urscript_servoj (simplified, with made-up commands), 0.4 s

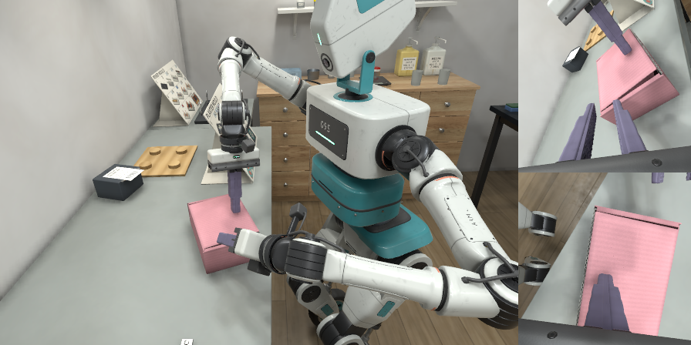R joints 126 16 -116 104 -61 61 -16, 416 -1 97, 9 14 -99, 100 2 9, 0. L joints 42 70 -41 111 -55 49 -95, 476 162 125, 30 -86 -42, -80 1 -60, 28. Torso joints 287. Base. Camera 597 757 625, -28 -83 -48, -94 34 -4
right: servoj([2.2033, 0.2714, -2.0249, 1.8116, -1.0595, 1.0664, -0.2772])
right: rq_move(255)
left: servoj([0.7377, 1.2303, -0.7147, 1.9314, -0.9517, 0.8596, -1.6606])
left: rq_move(199)
set_torso([0.287])
set_base([0.000, 0.000, 0.0000])

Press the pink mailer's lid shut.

right: servoj([2.1777, 0.2654, -2.0474, 1.8291, -1.0932, 1.0302, -0.2566])
right: rq_move(254)
left: servoj([0.9938, 1.1560, -0.8229, 1.9176, -1.1652, 1.0665, -1.1811])
set_base([0.000, 0.000, -0.0002])
